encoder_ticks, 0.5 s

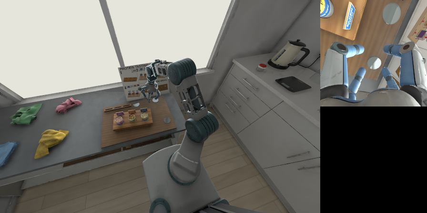R joints 46 -59 39 85 -8 51 49, 624 18 100, 5 10 -99, 87 -49 0, 70, tips 0 -45 158, 45 0 157, 0 45 158, -44 0 157. Torso joints 579. Base. Camera 11 139 764, 58 -20 -79, -32 -95 0
2576,1371,2494,3017,1957,2628,2605,70,0,-45,158,45,0,157,0,45,158,-44,0,157,579,0,0,2048

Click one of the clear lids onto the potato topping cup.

2529,1449,2565,2942,2054,2681,2578,70,0,-44,158,45,0,157,0,44,158,-45,0,157,579,0,0,2048
